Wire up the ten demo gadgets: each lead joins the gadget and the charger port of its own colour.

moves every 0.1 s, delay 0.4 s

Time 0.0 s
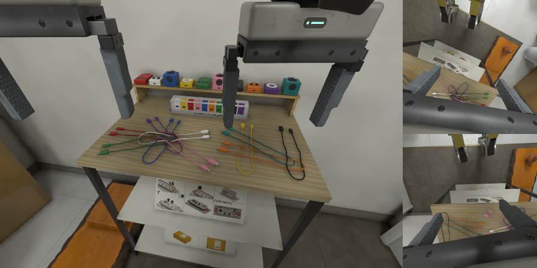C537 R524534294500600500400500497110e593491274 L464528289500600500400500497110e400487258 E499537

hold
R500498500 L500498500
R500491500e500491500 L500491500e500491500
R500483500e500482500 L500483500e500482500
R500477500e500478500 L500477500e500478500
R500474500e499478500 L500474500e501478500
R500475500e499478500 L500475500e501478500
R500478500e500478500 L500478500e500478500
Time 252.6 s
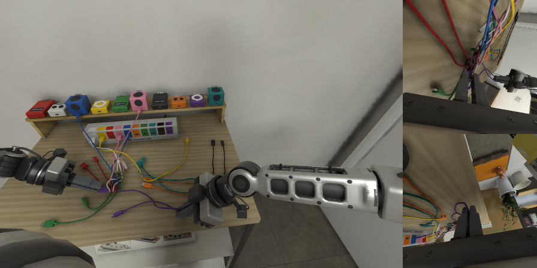C542 R485618295431572498502500400002e583551267 L425619315582558504558418501008e379532266 E525542

hold
hold
hold
R500500501500496501500 L500500501
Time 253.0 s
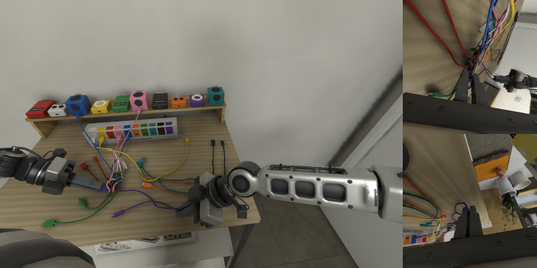C542 R485618295431572498502500400002e583551267 L425619315582558504558418502008e379532266 E525542

R499500502500492501500 L500501503
R498500503499491501500 L500501505
R497500503499491501500 L499502505
R498500502500490502500 L499501504
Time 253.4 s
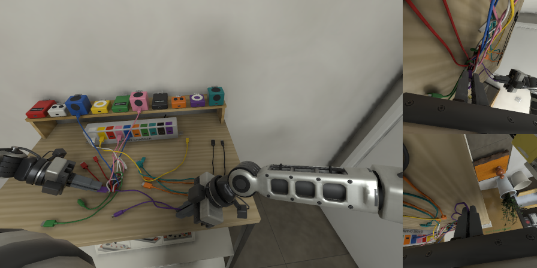C542 R485618295431572498503500400002e583552267 L425619315582558504558418502008e379532266 E525542

R498500502500490502500 L500501504
R498500502500491501500 L500501504500500501500
R498500502500492501500 L499502504
R499500501500495501500 L499501503
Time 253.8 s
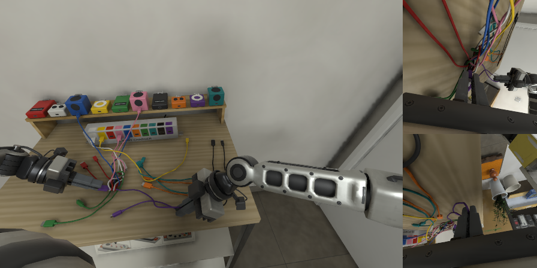C542 R484618296431571488517499401002e580557266 L424619316582558503557418502008e379533268 E525542

hold
hold
hold
hold
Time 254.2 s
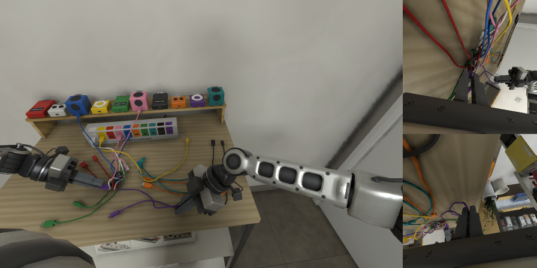C542 R484618297431569479529500404002e576559267 L424620318581558503558419502008e380533269 E525542

hold
L500501502
L499501504
L499501505
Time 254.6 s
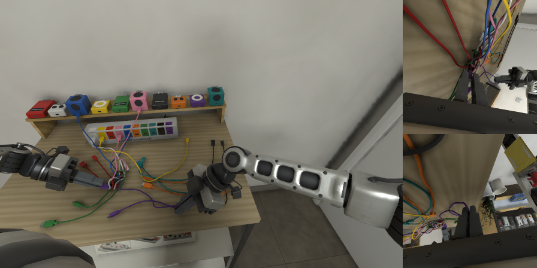C542 R484618297431569478530500405002e576559267 L424620318581558503558419502008e379533269 E525542

L499502505
Re501500500 L499502505e503499509
L499501505
L499501503
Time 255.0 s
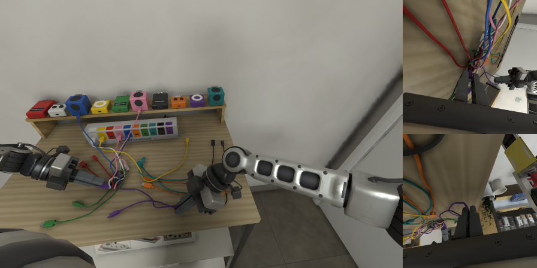C542 R484618297431569478530500405002e576559267 L424620319581558503558419502008e380533271 E525542

hold
hold
hold
hold
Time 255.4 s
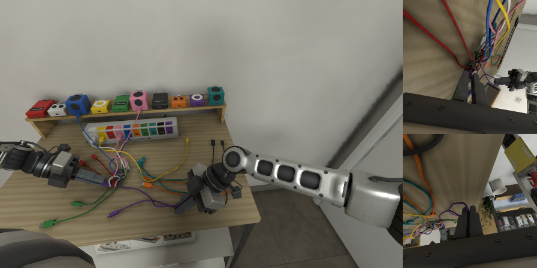C542 R484618297431569478530500405002e576559267 L424620321581558503558419502008e381533273 E525542

hold
hold
hold
hold
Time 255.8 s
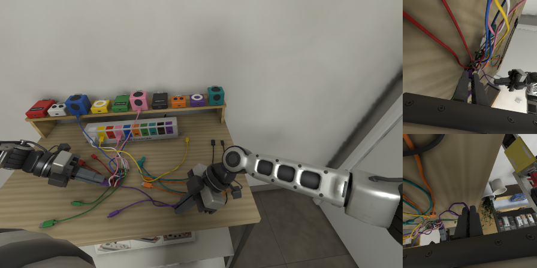C542 R484618297431569478530500405002e576559267 L424620321581558503558419502008e381533273 E525542

hold
hold
hold
hold
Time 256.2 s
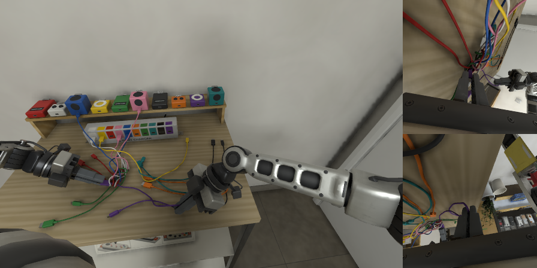C542 R484618297431569478530500405002e576559267 L424620321581558503558419502008e381533273 E525542

R501500493500503499500 L501499499501506499500
R502499486500505499500e513492498 L502498497503513499500
R502498483500506500500e516491497 L502497495503516499500
R502498483500507501500e515492496 L502497495503516498500
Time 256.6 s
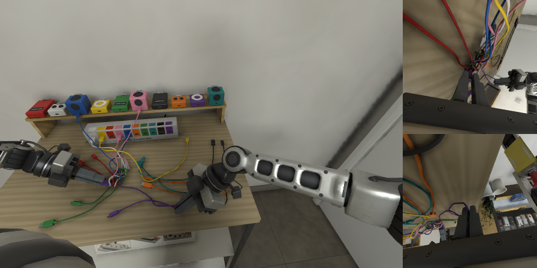C542 R484618297431569478530500405002e576559267 L424620321581558503558419502008e381533273 E525542

R502498483500507500500 L502497495503515498500
R503499484500506500500 L502497495503515498500
R503499484500506500500 L502497495503516498500
R502498483500507500500 L502497495503516499500
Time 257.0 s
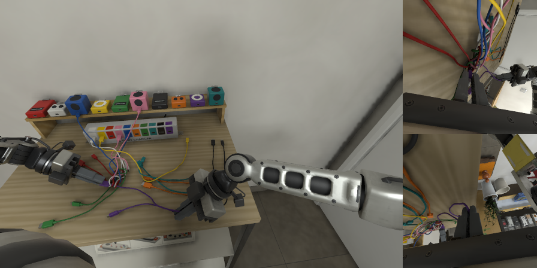C542 R484617291430570484523500403002e583555266 L424619320582557490556418488008e383534278 E525542

R502498483500507500500 L503496495503516499500
R502499483500506500500 L502496495503515498500
R502499483499506500500 L502497494502515498500
R502498483499506500500e503485502 L503497494502516499500
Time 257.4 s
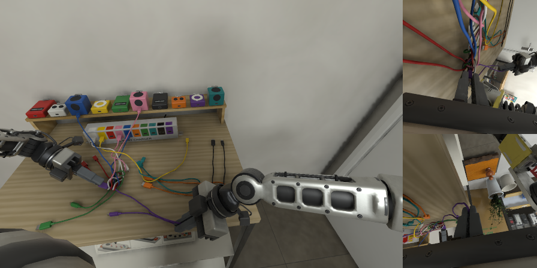C542 R485617284429570491513500401002e587551265 L425618318579555474549417472008e385536282 E525542

R503498482500506500500e509500495 L503497494503516499500
R503498483500506500500e512515489 L502497494503515499500
R502499489499505500500e509514491 L501499495501510500500
hold
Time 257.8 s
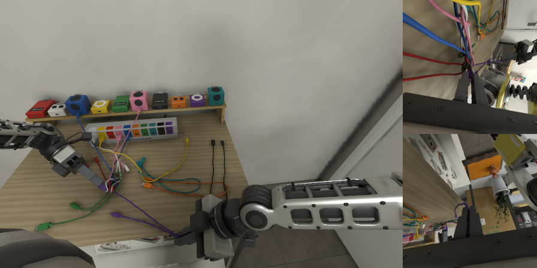C542 R486616277428570498503500400002e589544266 L426616316573555460539418458008e387537286 E525542

hold
L497501497500501501500
L498501497
hold
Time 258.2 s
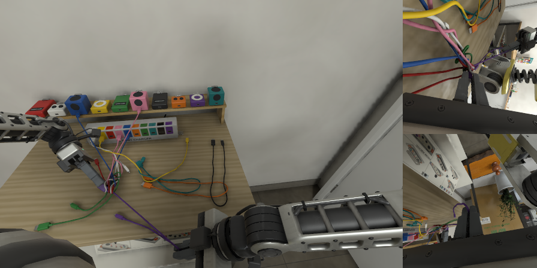C542 R486615272428569503495499400002e592548263 L427615314567555450529419450008e388537288 E525542

hold
hold
R502500499 L498501497508504499500
R502500500 L498500497516508496500
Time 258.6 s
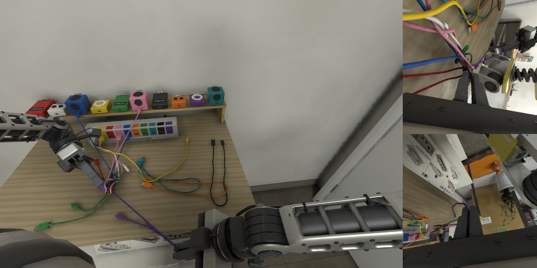C542 R486615272428569503495499400002e592548263 L428615314567555450529419449008e388537287 E525542

R502500500 L499500496520510495500
R502501500 L499500496520510495500
R501501500 L499500497520510495500
R501500500 L499500497520510495500
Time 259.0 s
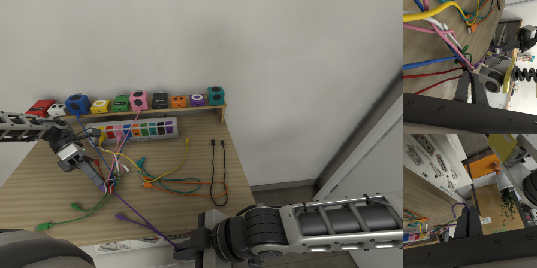C542 R486615272428569503495499400002e592548263 L428615314566558452525423442008e386536285 E525542

R501500501 L499500497520510495500
R501500501 L500500497520510495500
R501500501 L500500497520510494500
R501500501 L500500497519510495500
